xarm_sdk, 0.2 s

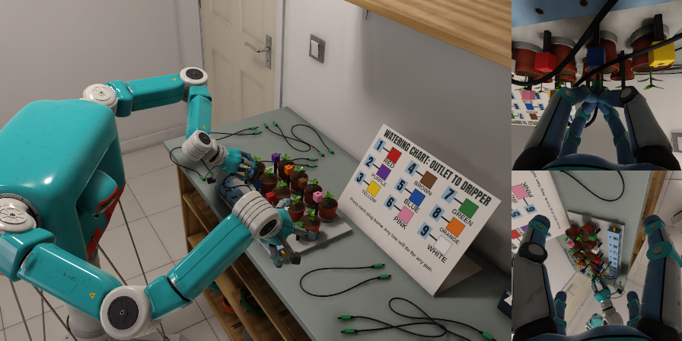R 604 -139 248, 25 60 -76, -96 24 -12, 126, tips 0 -73 123, 72 0 123, 0 72 123, -72 0 123. L 503 266 121, 73 31 -61, -67 48 -56, 1, tips 0 5 120, 5 0 119, 0 -9 121, -9 0 121. Base. Camera 603 -938 1003, -6 81 -59, 100 8 0
right.set_servo_cartesian([604.1, -139.0, 248.3, -171.0, 39.7, -98.3])
right.set_gripper_position(850)
right.move_thumb(0.0, -72.6, 123.2)
right.move_index(72.5, 0.0, 123.2)
right.move_middle(0.0, 72.4, 123.3)
right.move_ring(-72.4, 0.0, 123.3)
left.set_servo_cartesian([502.9, 266.1, 120.6, -137.3, 34.0, -98.5])
left.set_gripper_position(4)
left.move_thumb(0.0, 5.4, 119.5)
left.move_index(5.0, 0.0, 118.6)
left.move_middle(0.0, -8.6, 121.4)
left.move_ring(-9.5, 0.0, 121.2)
base.move(0.0, 0.0, 0.0)

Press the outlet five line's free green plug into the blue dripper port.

right.set_servo_cartesian([604.0, -138.8, 248.4, -170.9, 39.7, -98.3])
right.move_thumb(0.0, -72.5, 123.2)
right.move_index(72.3, 0.0, 123.3)
right.move_middle(0.0, 72.3, 123.3)
right.move_ring(-72.3, 0.0, 123.3)
left.set_servo_cartesian([501.1, 270.2, 120.8, -138.2, 33.6, -99.0])
left.set_gripper_position(0)
left.move_thumb(0.0, -8.4, 109.6)
left.move_index(-16.0, 0.0, 102.6)
left.move_middle(0.0, 17.2, 101.3)
left.move_ring(16.5, 0.0, 101.1)
